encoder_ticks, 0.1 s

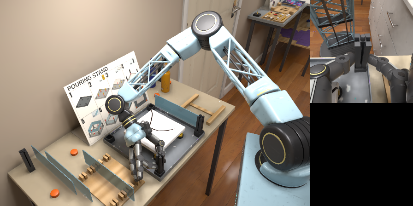R joints 51 70 58 108 -25 83 -40, 475 1 79, -75 34 -57, 41 91 2, 20, tips 0 -23 176, 30 109 170, 0 20 178, -30 99 174. Torso joints 550. Base. Camera 251 622 897, 27 -73 -62, -94 -35 0
2625,2840,2712,3273,1761,2997,1596,20,0,-23,176,30,109,170,0,20,178,-30,99,174,550,0,0,2048

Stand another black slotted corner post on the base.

2623,2844,2708,3272,1757,2993,1595,5,0,-18,174,30,110,169,0,13,176,-30,99,174,550,0,0,2048
